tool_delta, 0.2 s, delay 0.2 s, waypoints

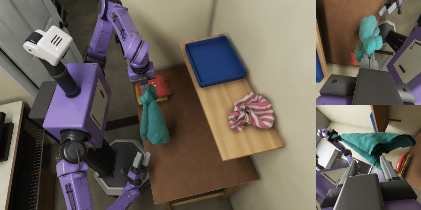R -158 1038 344, 36 -51 78, 50 81 30, 62. L -111 696 511, 0 100 -1, -98 -1 -20, 5. Base. Camera 1223, -7 85 52, 100 8 0

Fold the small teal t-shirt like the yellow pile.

R482508523525525511500 L500500500500500500502 B500500499
